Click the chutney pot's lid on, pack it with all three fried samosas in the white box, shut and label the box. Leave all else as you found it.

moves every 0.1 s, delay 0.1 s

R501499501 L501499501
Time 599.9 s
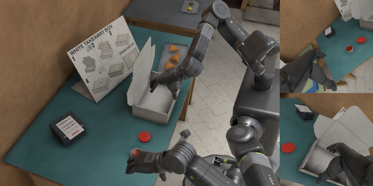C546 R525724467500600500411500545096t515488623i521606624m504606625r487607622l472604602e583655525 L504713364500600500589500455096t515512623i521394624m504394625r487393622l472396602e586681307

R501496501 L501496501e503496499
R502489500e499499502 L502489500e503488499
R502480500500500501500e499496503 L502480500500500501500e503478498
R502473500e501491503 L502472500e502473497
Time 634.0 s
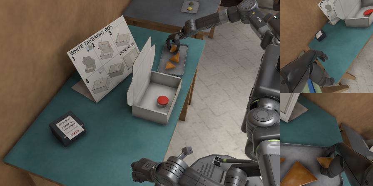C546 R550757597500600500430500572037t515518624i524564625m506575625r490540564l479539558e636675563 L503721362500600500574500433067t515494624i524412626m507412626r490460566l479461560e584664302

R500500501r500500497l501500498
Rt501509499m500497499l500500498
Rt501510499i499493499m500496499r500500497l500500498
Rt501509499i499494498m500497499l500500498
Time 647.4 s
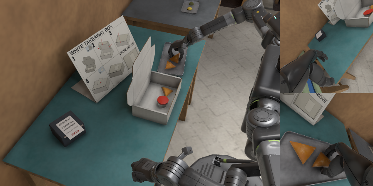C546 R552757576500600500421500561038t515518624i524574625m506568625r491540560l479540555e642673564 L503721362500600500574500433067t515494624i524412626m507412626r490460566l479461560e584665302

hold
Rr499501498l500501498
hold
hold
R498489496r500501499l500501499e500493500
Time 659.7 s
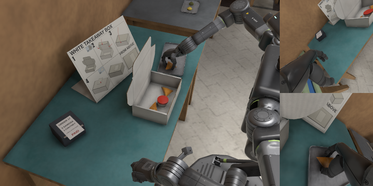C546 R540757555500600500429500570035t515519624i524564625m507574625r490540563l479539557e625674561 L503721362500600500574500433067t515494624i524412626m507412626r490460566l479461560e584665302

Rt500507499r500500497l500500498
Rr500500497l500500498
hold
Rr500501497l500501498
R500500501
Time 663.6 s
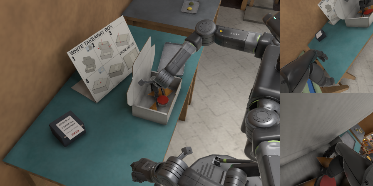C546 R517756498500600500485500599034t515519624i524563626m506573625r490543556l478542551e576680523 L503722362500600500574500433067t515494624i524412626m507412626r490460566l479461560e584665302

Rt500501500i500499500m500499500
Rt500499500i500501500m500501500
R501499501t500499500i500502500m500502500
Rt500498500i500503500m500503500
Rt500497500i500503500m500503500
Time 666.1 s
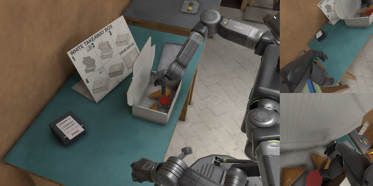C546 R525738494499600501456499590052t515513625i524579625m507579626r490540566l479540559e583664532 L503722362500600500574500433067t515494624i524412626m507412626r490460566l479461560e584665302

R513474494499487499500
R510482496500491499500
R505491498
hold
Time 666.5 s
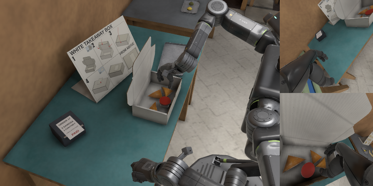C546 R530729492500600500441499581050t515514625i524579625m507579626r490540566l479540559e586659535 L503721362500600500574500433067t515494624i524412626m507412626r490460566l479461560e584665302

hold
hold
B499499501
B494493505
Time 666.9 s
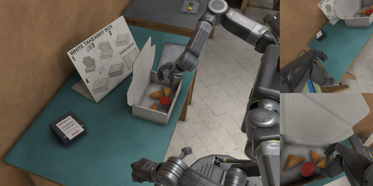C546 R530729491500600500441500581050t515514625i524579625m507579626r490540566l479540559e586659535 L503722362500600500574500433067t515494624i524412626m507412626r490460566l479461560e584665302

B485481514
B476470522
B470463527
B470463527
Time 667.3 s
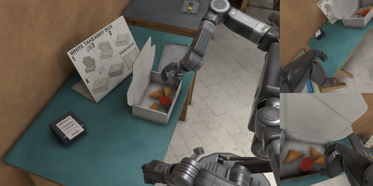C546 R539729492500600500437500577050t515514625i524579625m507579626r490540566l479540559e594659539 L521722361500600500578500438067t515494624i524412626m507412626r490460566l479461560e605664305

B476469522
B485481514
hold
hold
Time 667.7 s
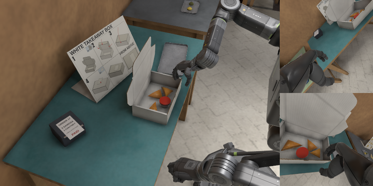C546 R549728493499600500433500574050t515514625i524579625m507579626r490540566l479540559e599659542 L536721362499600500581500441067t515494624i524412626m507412626r490460566l479461560e621665309

hold
hold
hold
hold
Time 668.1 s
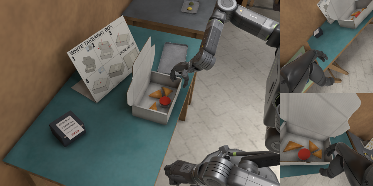C546 R547729492500600500433500574050t515514625i524579625m507579626r490540566l479540559e598659542 L534722361500600500581500441067t515494624i524412626m507412626r490460566l479461560e620665309

hold
hold
R498490499501498501500t500502500i500499500m500498500 L499500500
R498478498502496503500t500505500i500495500m500495500
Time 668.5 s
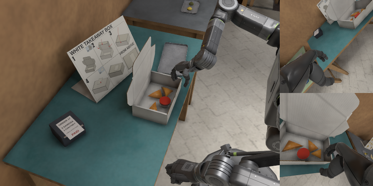C546 R547729492500600500433500574050t515514625i524579625m507579626r490540566l479540559e598659542 L534722361500600500581500441067t515494624i524412626m507412626r490460566l479461560e621665309

R497464496503493504500m500494500
R496455494503492505500t500505500i500495500m500495500
R492448494504490506500t500501499i500499500m500499499e508470497
R489447494504490507500t500506499i500497500m500497499r500500499e509469496
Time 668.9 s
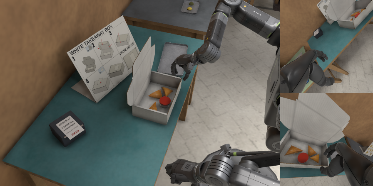C546 R544712490493600505426491566038t515520624i524574625m506573625r490540566l479540559e601650541 L534721361500600500581500441067t515494624i524412626m507412626r490460566l479461560e621665309

R482449497504489507500t499500500i500501500m500499500r500500501
R475453500504490506500t500504500i500498500m500497500r500500499
R467456504504490506500t500499500m500500501r500500501
R463461506504491506500t500504500i500498500m500499500r500500499
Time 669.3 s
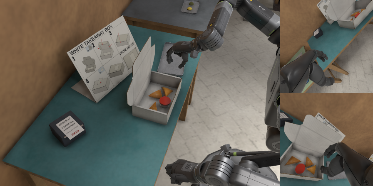C546 R535693490483598509418481554034t515523624i524572625m506571625r490540566l479540559e604642540 L534721361500600500581500441067t515494624i524412626m507412626r490460566l479461560e621664309

R458466508504491506500t500499500m500501500r500500501e500491493
R456470509503491506500
R454472510503492506500
R454474511503492505500
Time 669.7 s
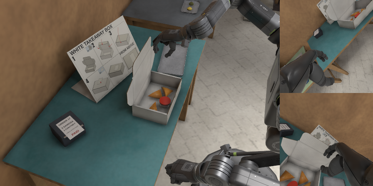C546 R520682492476597511414474544034t515522624i524571625m506571625r490540566l479540559e604639538 L534722361500600500581500441067t515494624i524412626m507412626r490460566l479461560e621665309

R457476511503493505500l500499501
R463479510502494505500e492500488
R473485507502496504500
R483491505501497503500
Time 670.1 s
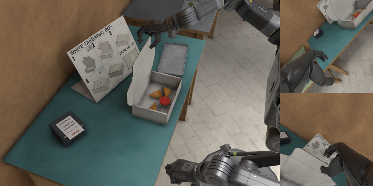C546 R502672496470594512412467535035t515522624i524571625m506572625r490540567l479539560e600640533 L534722361500600500581500441067t515494624i524412626m507412626r490460566l479461560e621665309

R493495502
R498498502
hold
hold
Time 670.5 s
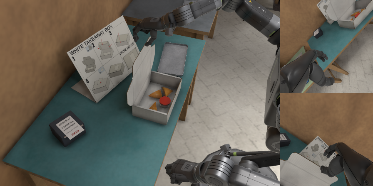C546 R500671497468594512412466534035t515522624i524571625m506572625r490540567l479539560e600640533 L534721361500600500581500441067t515494624i524412626m507412626r490460566l479461560e621665309

hold
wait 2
R502499501
hold
hold
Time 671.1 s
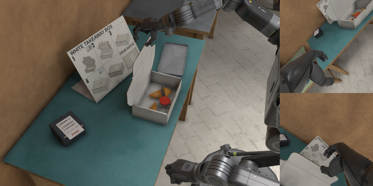C546 R500671497468594512412466534035t515522624i524571625m506572625r490540567l479539560e600640533 L534722361500600500581500441067t515494624i524412626m507412626r490460566l479461560e621665309

hold
R501508501
R501517501
R501526502
R500527502
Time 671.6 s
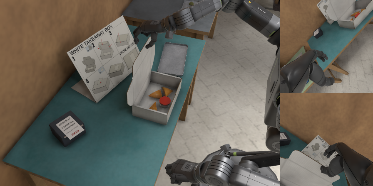C546 R501677497468594512412466534035t515522624i524571625m506572625r490540567l479539560e599643534 L534722361500600500581500441067t515494624i524412626m507412626r490460566l479461560e621665309

R500523502e496509501
R501518501e497506500
R502509501e499502500
hold
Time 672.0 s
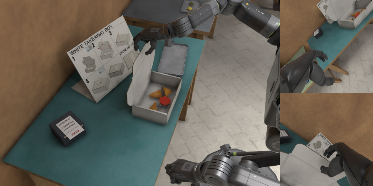C546 R501685497468594512412466534035t515522624i524571625m506572625r490540567l479539560e598646535 L534722361500600500581500441067t515494624i524412626m507412626r490460566l479461560e621665309

hold
Rt500502500i500498500m500497500
Rt500504500i500496500m500495500
Rt500504500i500496500
Rt500504500i500496500m500495500
